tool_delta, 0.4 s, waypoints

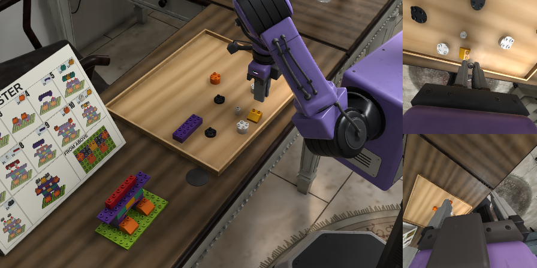R 306 767 1538, 0 100 0, 98 0 21, 94. L 164 982 1129, 0 100 1, 54 -1 84, 14. Camera 1069, 0 71 70, 100 0 0

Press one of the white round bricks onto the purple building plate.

R500500500500500500500 L528337481501500500486
